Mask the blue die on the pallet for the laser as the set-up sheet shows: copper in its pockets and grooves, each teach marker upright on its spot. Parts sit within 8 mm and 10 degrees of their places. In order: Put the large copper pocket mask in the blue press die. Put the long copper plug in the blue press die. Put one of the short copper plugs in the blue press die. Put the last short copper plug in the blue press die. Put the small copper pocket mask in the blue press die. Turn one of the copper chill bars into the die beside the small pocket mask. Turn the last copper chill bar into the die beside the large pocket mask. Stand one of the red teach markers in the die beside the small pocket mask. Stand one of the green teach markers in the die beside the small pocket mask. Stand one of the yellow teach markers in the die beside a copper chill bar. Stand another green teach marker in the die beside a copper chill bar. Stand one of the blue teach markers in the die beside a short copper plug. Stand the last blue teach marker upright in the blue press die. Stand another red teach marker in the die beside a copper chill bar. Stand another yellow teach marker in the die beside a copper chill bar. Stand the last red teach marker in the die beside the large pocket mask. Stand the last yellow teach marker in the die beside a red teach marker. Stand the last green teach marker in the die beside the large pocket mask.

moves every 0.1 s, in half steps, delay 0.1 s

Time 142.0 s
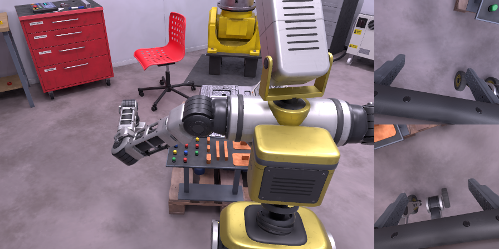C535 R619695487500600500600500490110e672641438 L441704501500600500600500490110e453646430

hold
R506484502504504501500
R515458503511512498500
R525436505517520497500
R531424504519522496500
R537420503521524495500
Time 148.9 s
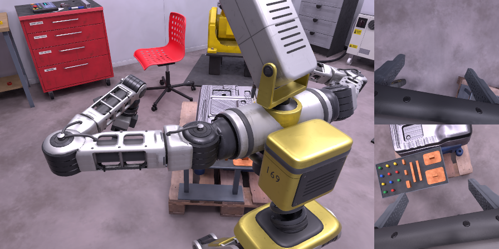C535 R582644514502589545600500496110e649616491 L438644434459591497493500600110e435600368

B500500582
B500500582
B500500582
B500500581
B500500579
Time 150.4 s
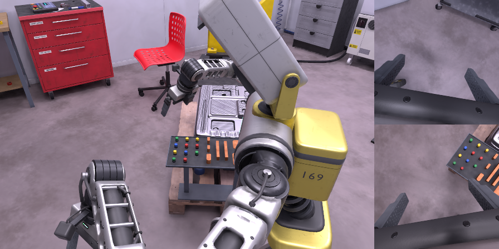C535 R487644488468589532570500571110e550616523 L450644328475591468422500562110e496600282

B500500528
B500500521
R502500501 B500500514
R502500501500502500500 L499500502 B500500507
B502500502
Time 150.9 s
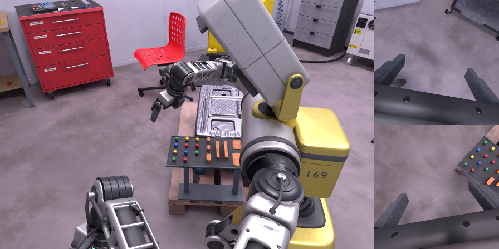C535 R478644480465589528563500578110e538616521 L457644317478591466416500554110e507600276

B508500500
B518500500
B528500501
B536500501
B544500500
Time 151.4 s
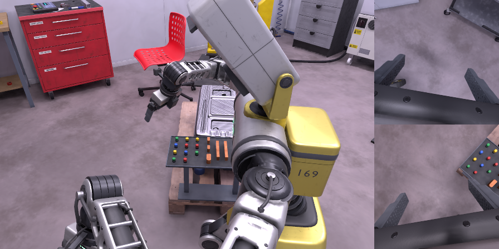C535 R471644481465589529563500578110e530616522 L450644318478591465416500554110e501600277

B551500500
B556500501
B560500501
B564500500
B567500500
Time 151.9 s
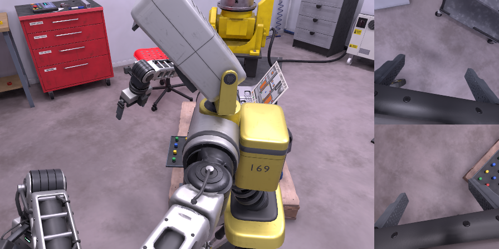C535 R442644486465589528563500578110e501616526 L422644322478591465416500554110e472600281

B568500501
B567500501
B565500501
B561500501
B557500500
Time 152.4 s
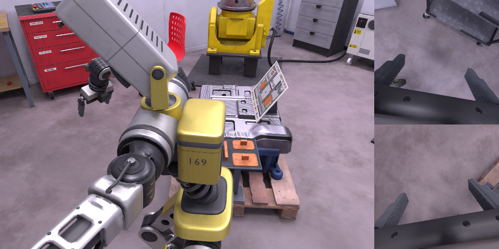C535 R405644491465589528563500578110e464616532 L385644328478591465416500553110e436600287

B552500500
B546500500
B538500501
B530500501
B521500500
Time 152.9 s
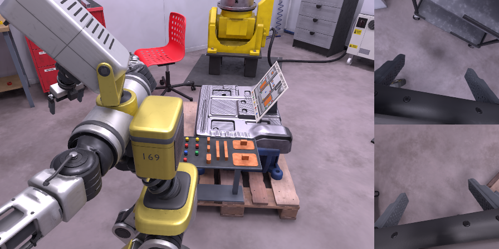C535 R378644495465589528562500578110e437616536 L358644332479591465415500553110e409600291

B512500500
B504500499
B504500495
B509500488
B515500481
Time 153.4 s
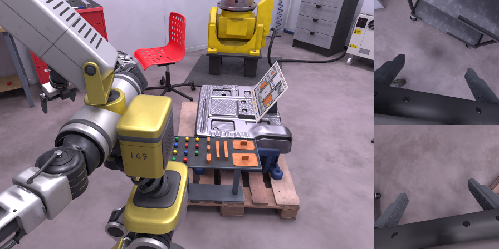C535 R372644497465589529563500578110e431616537 L351644334478591465416500554110e402600292

B521500474
R502500501 L499500502500502500500 B526499467
B531499460
B536499454
B540498449
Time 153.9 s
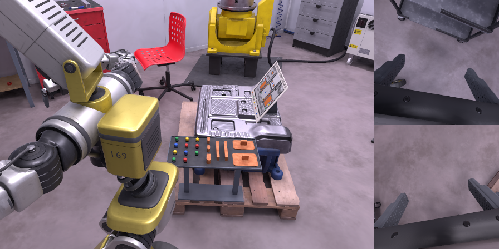C535 R370644508468589532571500570110e433616542 L331644349474591468423500564110e377600302

B544497444
R501502503 L499498502 B547497439
B551497434
B554497430
B557496426
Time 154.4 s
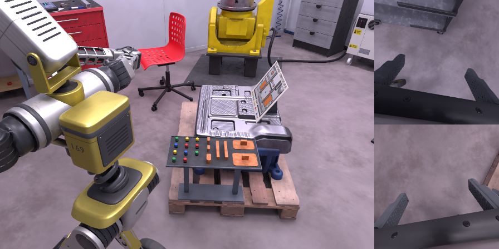C535 R370644532476589539585500553110e439616551 L296644385468591475439500579110e330600329

B559496423
R502500501 B560495421
B562495420
L502500501 B563495419
B563496418
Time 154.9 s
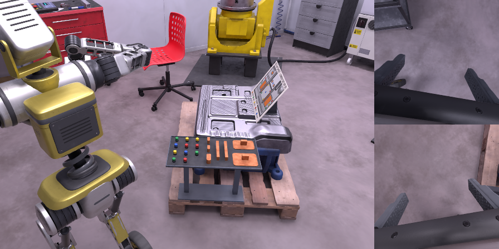C535 R379644563489589544597500525110e450616560 L264644445462591486465500594110e280600381

B563495418
B563495419
B562495420
B560496421
B558496424
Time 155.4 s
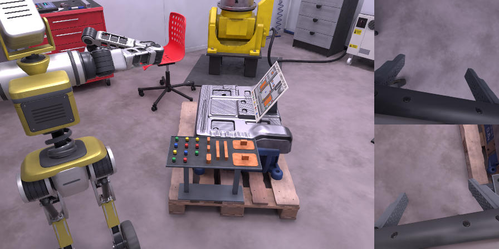C535 R396644591503589545600500494110e464616566 L251644515459591498496500600110e246600449

B556496428
B553497431
B550497435
B547497440
R500500500 B543498445
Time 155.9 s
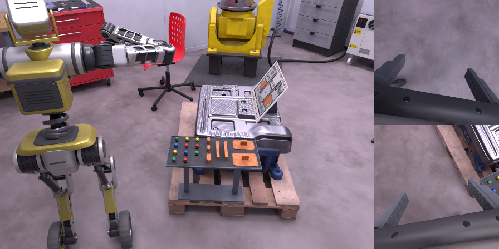C535 R417644608514589543595500469110e477616567 L256644571460591508521500598110e235600514

B538499450
B533499456
B529499463
R500500500 L498500499 B524499469
L498500499 B519499475
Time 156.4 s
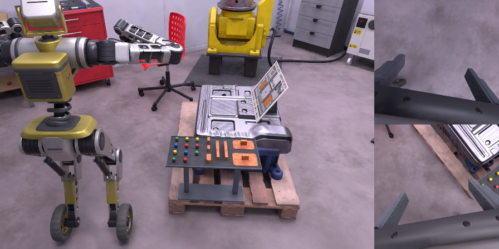C535 R436644619523589539586500450110e485616566 L272644615463591516541500591110e238600559

B513500482
R497500501 L499498497 B508500490
hold
L498500499
hold
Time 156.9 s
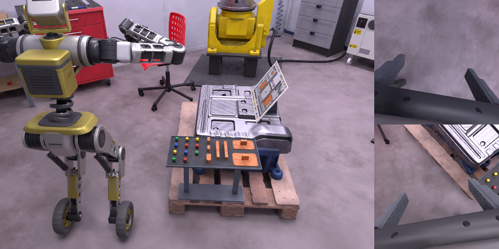C535 R442644621525589537583500445110e488616566 L278644627464591519546500589110e241600572

hold
hold
hold
B506500496
B515500490
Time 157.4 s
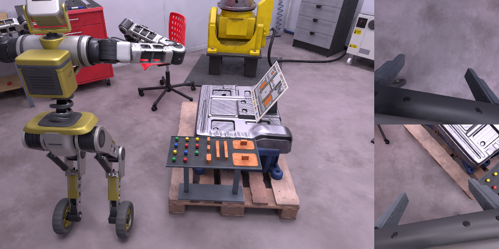C535 R442644621525589538583500445110e488616566 L277644626464591519546500589110e241600572

B525500483
B534499477
B542499471
R502502501 B550498466
L501500503 B556498462
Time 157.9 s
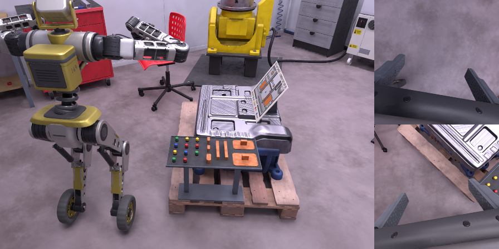C535 R451644632528589535578500438110e492616572 L288644651465591522554500584110e246600595

L503500502 B560498459
B563498456
L500500500 B566497455
B567497455
B566497455
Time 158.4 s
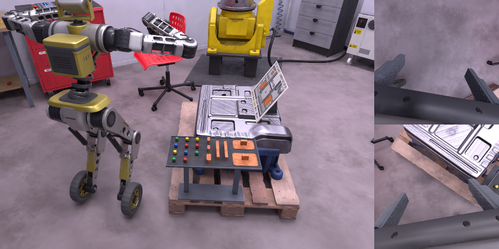C535 R470644649533589531568500427110e502616584 L312644692469591527566500575110e263600648

B563497456
B560498459
B555498462
B548498467
B541499472
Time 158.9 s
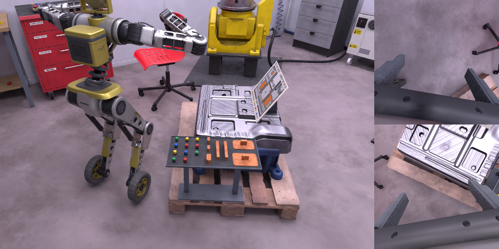C535 R495644665538589524554500416110e514616595 L347644736474591532578500563110e289600697

B533500477
L498500499 B524500483
R498498499 B514500490
R498498499
B500500497
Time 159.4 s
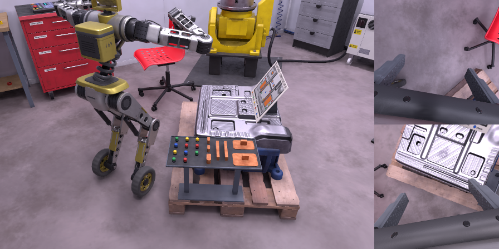C535 R506644670539589522549500413110e521616600 L363644751476591533582500557110e305600719

B500500493
L500500500 B500500488
B500500483
B501500477
R501500498 B501500472
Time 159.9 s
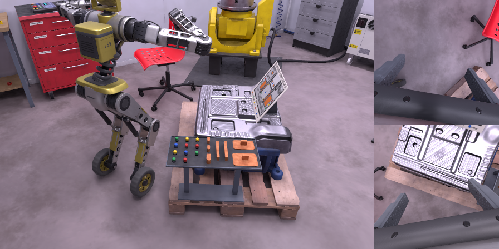C535 R507644666540589520546500411110e520616595 L367644751478591534584500554110e308600721

L502500501 B500500468
B500500464
B500500460
L502500501 B500500455
B500500451
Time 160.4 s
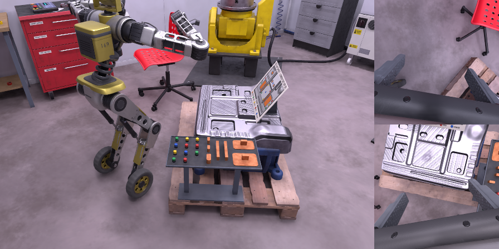C535 R512644649543589514532500405110e516616579 L386644754483591537591500541110e322600732

B500500447
B500500444
B500500440
L501500498 B500500436
R499500497 B500500433
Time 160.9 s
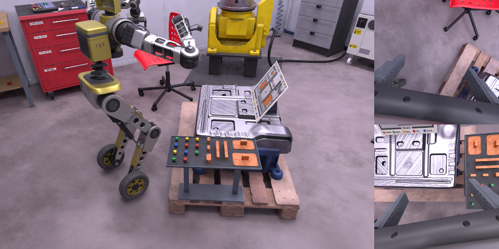C535 R515644625545589506513500401110e504616554 L412644753490591540597500523110e346600745

B500500431
R500500500 L500500500 B500500428
B500500425
B500500423
B500500421
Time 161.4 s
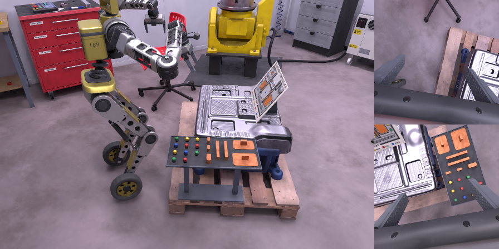C535 R510644588544589492483500401110e481616527 L450644741503591541600500493110e382600753

L500500500 B500500419
B500500418
B500500417
B500500416
B500500416
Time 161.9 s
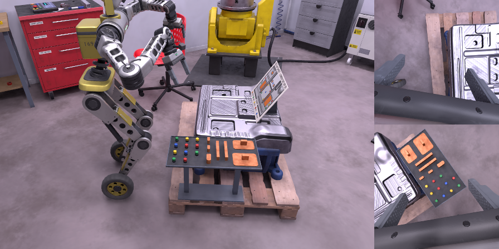C535 R494644554540589479453500412110e447616504 L485644718515591538593500462110e423600750

B500500416
B500500416
B500500416
B500500416
B500500417
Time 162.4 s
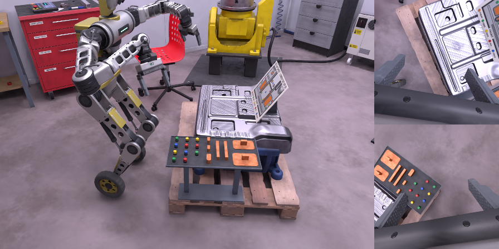C535 R466644525531589467427500432110e406616493 L511644683527591531575500434110e463600734

B500500419
B500500420
B500500422
B500500424
B500500426
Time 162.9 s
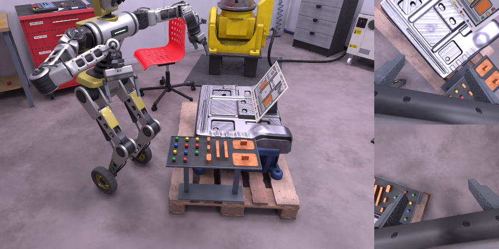C535 R433644507519589459409500458110e366616496 L524644644535591521551500414110e494600707

B500500429
B500500432
B500500435
B500500438
B500500441
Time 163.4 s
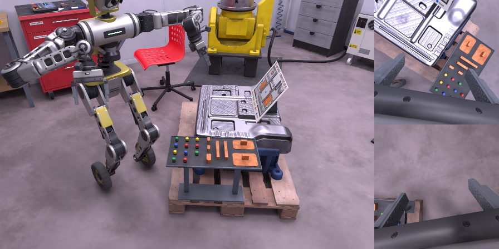C535 R401644501508589456401500483110e333616508 L525644609539591511527500404110e513600677

B500500445
B500500449
B500500453
B500500457
L501500503 B500500461
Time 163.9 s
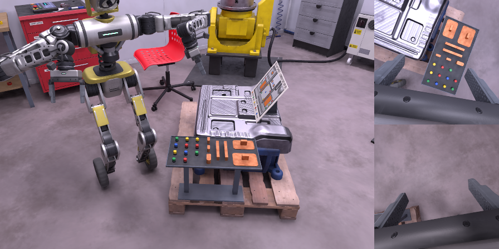C535 R377644502498589455400500503110e310616523 L520644583541591503507500400110e522600651

B500500466
B500500471
R503500499 B500500475
B500500480
B500500485
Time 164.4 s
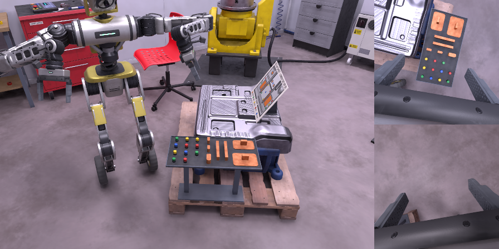C535 R363644505493589455401500515110e299616535 L514644569541591498495500400110e525600635

L502500501 B500500490
B500500494
hold
hold
hold
L524506483501500498460
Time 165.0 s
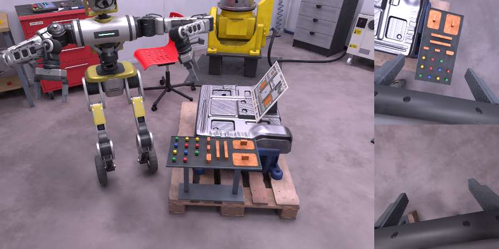C535 R360644506492589456402500518110e296616538 L513644566541591497493500400110e525600630

L552514463499500497460
L571518454499500497460
L580520451499500497471
L584520448498498496500
L587520451499500494500
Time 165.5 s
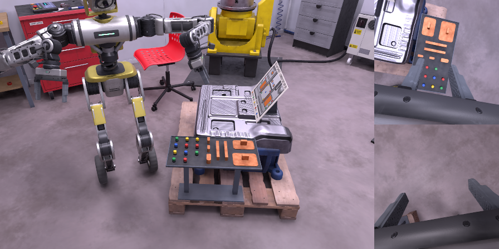C535 R360644506492589456402500518110e296616538 L525647558542591498493501400045e525601627

L589518455499500494500
L590520457499500494500
L592520461499500494500e499500466
L593518464498500496500
L593516467496500495500
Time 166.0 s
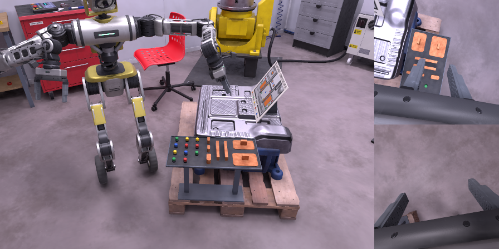C535 R360644506492589456402500518110e296616538 L552653544546589498494501400041e524602617

L594520470499500494500
L593518474499500494500
L584516477
L551508486498500496500
hold
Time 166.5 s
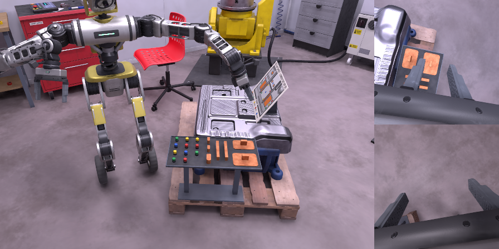C535 R360644506492589456402500518110e296616538 L577658537549587498495501400041e520605604

hold
L500500500
hold
hold
L501500498
hold
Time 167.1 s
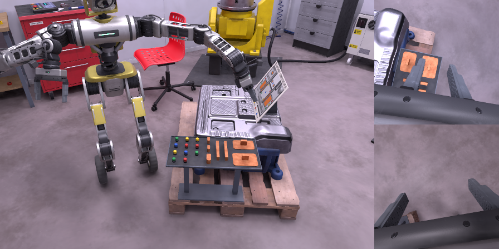C535 R360644506492589456402500518110e296616538 L579659536550587497495500400041e520606603

hold
hold
R500502500 L500502500
R500508500e500508500 L500508500e499502497
R500516500e500516500 L500516500e499510497
R500522500e500524500 L498522499e499522497
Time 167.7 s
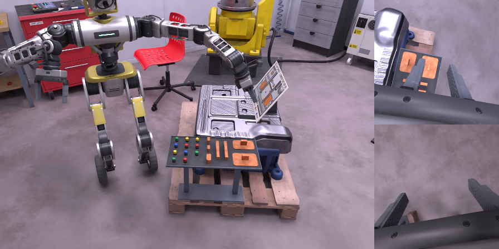C535 R360645506492589456402500518110e296617538 L579659536550586497495500400041e520606602

R500528500e500530500 L498530499e498530499
R500536500e500534500 L500536500e498536499
R500542500e499536502 L500544500e498540499
R500542500e499536502 L500542500e498536499
R500538500e500534500 L500536500e500534500
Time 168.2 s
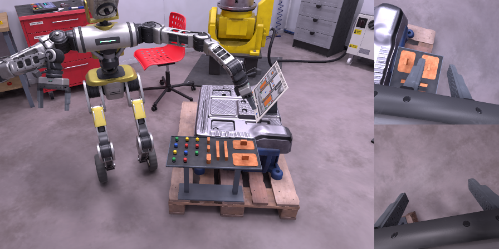C535 R360655506492589456402500518110e296625538 L579670536550587497495500400041e520614602

R500538500e500536500 L500536500e500538500
R500534500e500536500 L500536500e500536500
R500534500e500536500 L500536500e498534499
R500532500e501534498 L500530500e500532500
R500536500e501536498 L500534500e500536500
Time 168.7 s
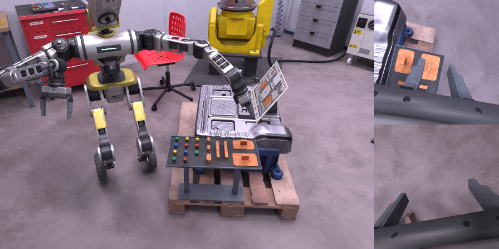C535 R360665506492589456402500518110e296635538 L579680536550587497495500400041e520624602

R500540500e500540500 L500540500e500540500
R500542500e500540500 L500544500e498542499
R500540500e500540500 L500540500e498540499
R500536500e500538500 L500536500e500538500
R500536500e500536500 L500536500e500536500
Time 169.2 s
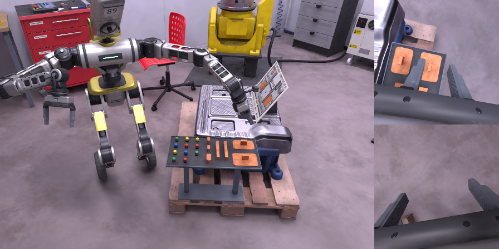C535 R360676506492589456402500518110e296646538 L579691536550587497495500400041e520635602

R500538500e500536500 L500538500e500538500
R500538500e500538500 L500538500e500538500
R500536500e500538500 L500538500e498538499
R500534500e500534500 L500534500e500534500
R500534500e500534500 L500534500e500534500
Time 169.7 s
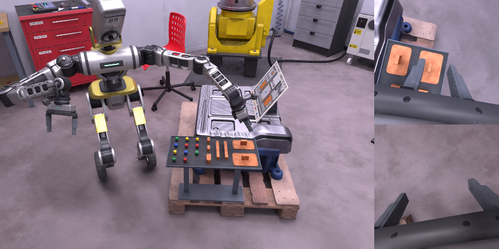C535 R360685506492589456402500518110e296656538 L579700536550586497495500400041e520646602

R500534500e500534500 L500532500e500534500
R500532500e501532498 L500530500e500532500
R500536500e500536500 L500536500e500536500
R500538500e500538500 L500538500e500538500
R500536500e500536500 L500536500e500536500
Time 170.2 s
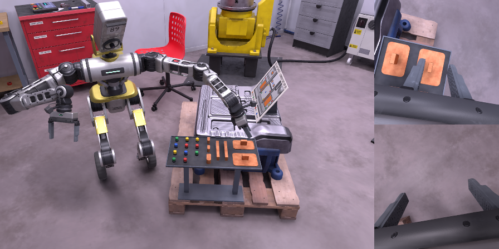C535 R360696506492589456402500518110e296666538 L579711536550587497495500400041e520655602

R500536500e500538500 L500538500e500536500
R500536500e500536500 L500536500e500536500
R500534500e500534500 L500534500e500536500
R500534500e500534500 L500534500e500534500
R500532500e500534500 L500534500e500534500
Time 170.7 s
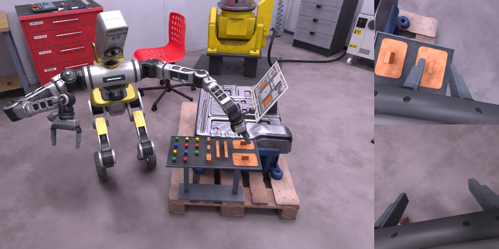C535 R360706506492589456402500518110e296676538 L579721536550587497495500400041e520665602

R500534500e500534500 L500532500e500532500
R500536500e500534500 L500534500e500534500
R500536500e500536500 L500534500e500536500
R500534500e500534500 L500536500e500534500
R500534500e500534500 L500536500e500534500
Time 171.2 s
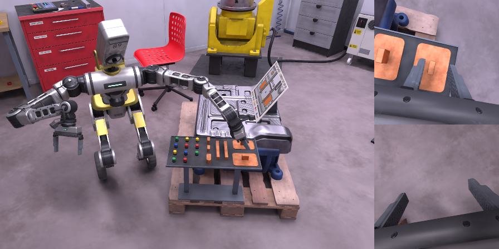C535 R360716506492589456402500518110e296686538 L579730536550587497495500400041e520675602

R500532500e500534500 L500532500e500534500
R500528500e501532498 L500528500e500530500
R500522500e502530497 L500522500e500528500
R500514500e502520497 L500512500e500520500
hold
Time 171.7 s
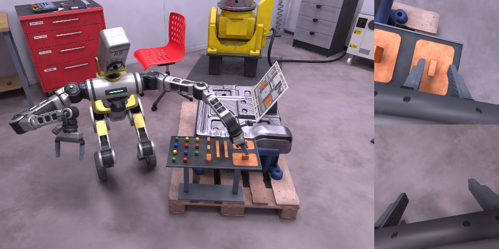C535 R360723506492589456402500518110e296695538 L579738536550587497495500400041e520684602

hold
hold
hold
hold
L501522503
L501540503
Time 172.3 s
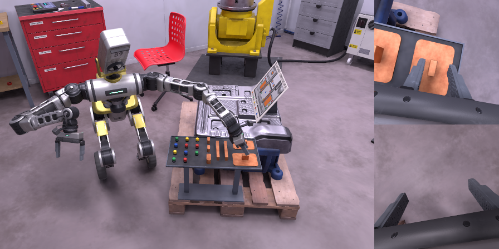C535 R360723506492589456402500518110e296695538 L579738536550586497495500400041e520684602

L501546503
L499540502
L499534502
L499526502
L501514503
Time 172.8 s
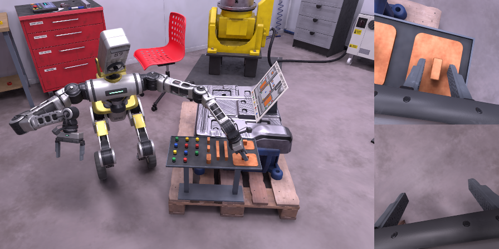C535 R360723506492589456402500518110e296695538 L579749537550587497495500400041e519689602

hold
L500500500
L498500499502500501460
L500500500
hold
